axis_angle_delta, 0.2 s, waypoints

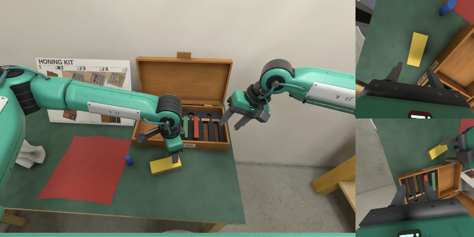R 497 -182 992, 2 34 -94, 5 94 34, 49. L 444 21 898, -2 -1 -100, 95 33 -2, 67. Base. Head 0 48. Camera 133 -2 1435, 66 0 -75, 0 -100 0

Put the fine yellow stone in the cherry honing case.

right position: 0.1 0.0 -0.1; rotation: -0.53 0.83 0.18 0.2
left position: -0.2 -0.4 -0.8; rotation: 0.16 -0.20 -0.97 3.4
base: 0.0 0.0 0.0
